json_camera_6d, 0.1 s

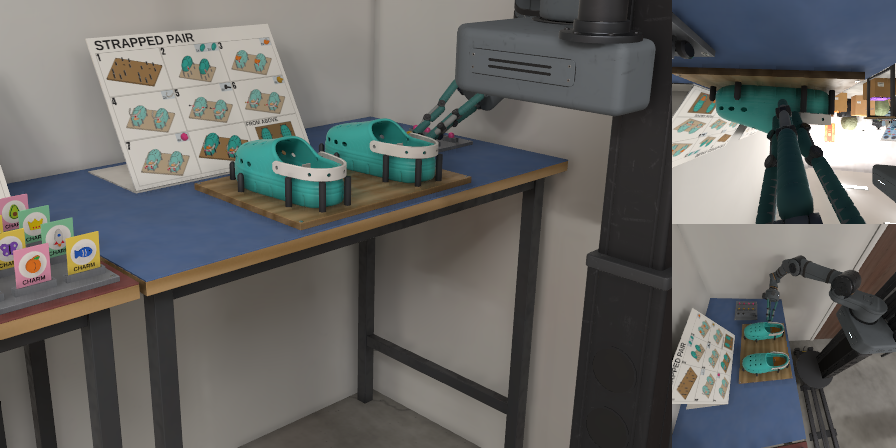R 177 -173 1686, -72 66 -21, 69 71 -13, 19. Base. Camera 449, 0 -95 -32
{"arm": {"position": [0.177, -0.173, 1.686], "rotation": [-0.063, 0.239, 0.969, 0.690, 0.712, -0.131], "gripper": 0.019}, "base": [0.000, 0.000, 0.000]}

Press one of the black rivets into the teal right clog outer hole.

{"arm": {"position": [0.173, -0.172, 1.682], "rotation": [-0.064, 0.239, 0.969, 0.691, 0.711, -0.130], "gripper": 0.010}, "base": [0.000, 0.000, 0.000]}
